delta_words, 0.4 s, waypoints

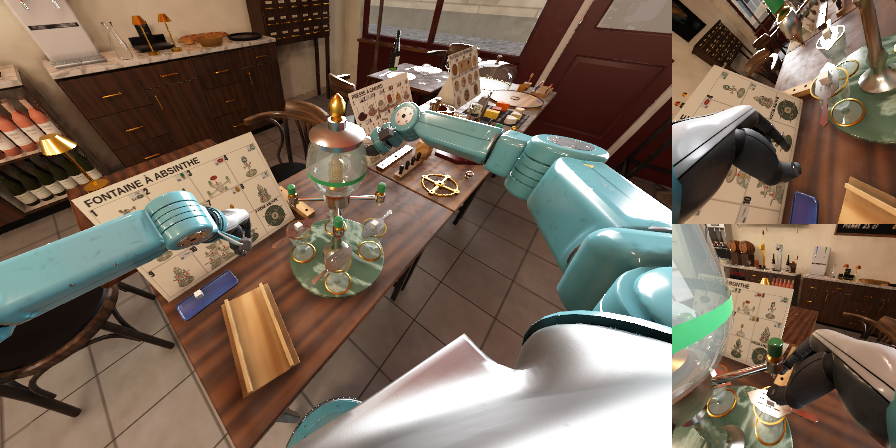R 4 375 500, -41 81 -42, -74 -2 68, 12, tips 15 28 124, 15 66 126, 6 44 74. L -222 440 329, -5 100 -1, -2 -1 -100, 14, tips 15 -27 124, 15 -67 126, 7 -43 74. Base. Camera 573, 0 74 67, 100 0 0

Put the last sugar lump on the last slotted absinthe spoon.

R right 0 open 1t500500500i500500500m500500500 L left 52 down 27 near 30 tipaway 4 cw 21 tipleft 15 open 1t500500500i500500500m500500500 B500500500
